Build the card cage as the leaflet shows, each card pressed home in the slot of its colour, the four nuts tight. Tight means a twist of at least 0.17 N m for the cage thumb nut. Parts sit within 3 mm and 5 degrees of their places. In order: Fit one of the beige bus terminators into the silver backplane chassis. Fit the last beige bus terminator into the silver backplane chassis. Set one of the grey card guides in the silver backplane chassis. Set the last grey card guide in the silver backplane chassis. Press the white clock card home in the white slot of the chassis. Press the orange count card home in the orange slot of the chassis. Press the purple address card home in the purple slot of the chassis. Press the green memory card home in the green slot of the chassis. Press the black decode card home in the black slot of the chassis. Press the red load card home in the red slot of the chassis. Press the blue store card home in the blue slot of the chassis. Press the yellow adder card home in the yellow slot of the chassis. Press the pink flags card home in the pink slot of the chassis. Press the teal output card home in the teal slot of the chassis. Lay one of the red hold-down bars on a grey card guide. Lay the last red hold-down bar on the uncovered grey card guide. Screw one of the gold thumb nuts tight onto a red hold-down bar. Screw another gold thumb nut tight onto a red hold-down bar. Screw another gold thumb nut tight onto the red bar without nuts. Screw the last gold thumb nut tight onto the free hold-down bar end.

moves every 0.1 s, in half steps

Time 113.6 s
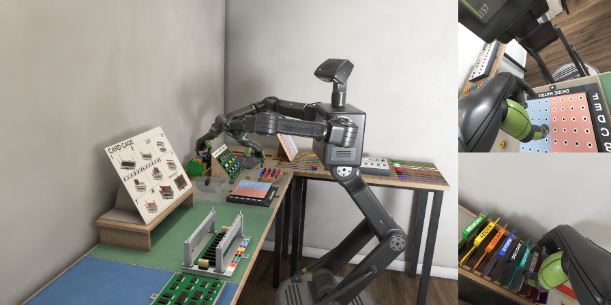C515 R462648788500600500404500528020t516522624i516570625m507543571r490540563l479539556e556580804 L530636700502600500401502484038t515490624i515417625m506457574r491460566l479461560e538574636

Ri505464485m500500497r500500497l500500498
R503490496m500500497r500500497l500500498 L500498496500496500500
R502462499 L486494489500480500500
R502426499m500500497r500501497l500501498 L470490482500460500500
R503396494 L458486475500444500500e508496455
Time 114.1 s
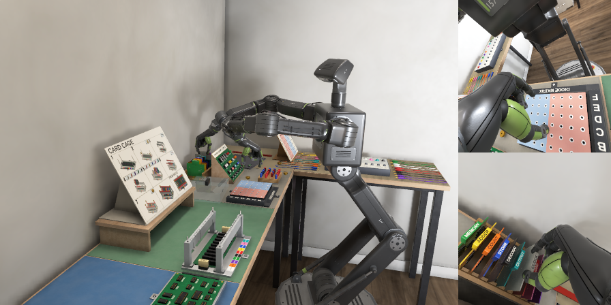C515 R462641788500600500404500528020t515522624i517570625m507543566r490540559l479540553e557577804 L527636698502600500405502469038t515490624i515417625m506457574r491460566l479461560e539574632

R508380489500502500500m500500497l500501498 L450486469501434502500e513490446
R512374485 L448484468503430501500e514488445
R520382474500504500500t505536486i504463484m500501498r499501499l500501499 L449484470502430499500
R538404451500508500500e512446494 L447484471500430500500
R555428429500512500500 L446484469501430502500
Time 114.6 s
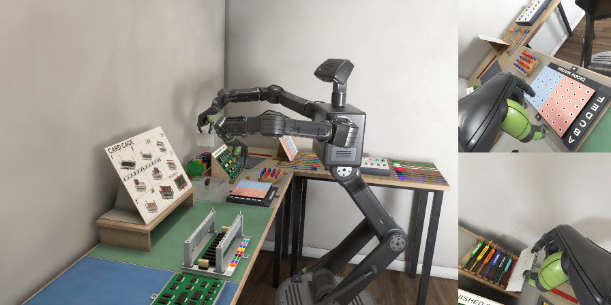C515 R466611782499600500405499531020t515522624i516570625m507544563r490541557l478541551e561563805 L512632691502600501443502418038t515490624i515417625m506457574r491460566l479461560e543571617

R568458413502514499500m500501500r500502499 L446484469501432502500
R574484403501516497500 L446484469501430502500e520478465
R576502400499516498500 L447484471501430502500e519470472
R576512400500516500500 L447484471501430502500e519470476
R574528403500516500500 L448484473500430500500e517470485
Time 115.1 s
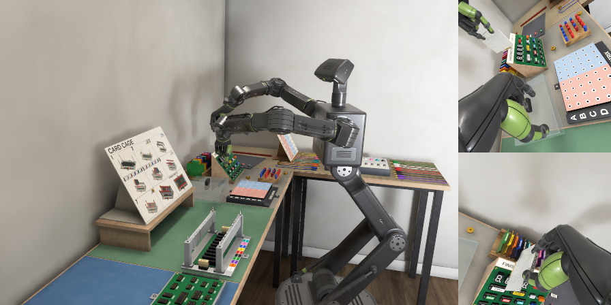C515 R486606756499600500411499545021t515522624i516570625m507545563r490543556l478541551e562554801 L496628683500600502506502400038t515490624i515416625m506457574r491460566l479461560e548565607

R572540409499516498500 L448484473500430500500e513474491
R568556413499514498500 L448482473501430502500e514466497
R561564421499512498500 L447484471501430502500e510460511
R551558438499510498500 L448482473500430500500e505464518
R538542456499508498500 L449484475500430500500e499470525
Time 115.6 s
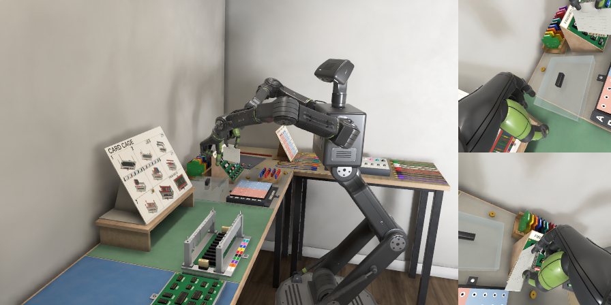C515 R502621734500600500417500556021t515522624i516570625m507545563r490543556l478541551e553554789 L481625675499600502566502425038t515490624i515416625m506457574r491460566l479461560e552556608

R522522477 L447484476500430500500e496474531
R508506494500502500500 L450484477500432500500e491486534
L457486482501442502500e487500527
L468490485501456502500e487510518
L484494490500476500500e490510512
